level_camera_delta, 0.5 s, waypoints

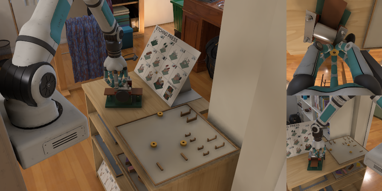R -130 713 1176, 0 100 0, -52 0 -86, 20, tips 0 -18 146, 17 -5 146, 11 15 147, -11 14 146, -17 -6 146. Base. Camera 842, 0 55 83, 100 1 0

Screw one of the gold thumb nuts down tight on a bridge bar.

R500504500500503500485t500512493i483504491m486486490r512486490l517508490
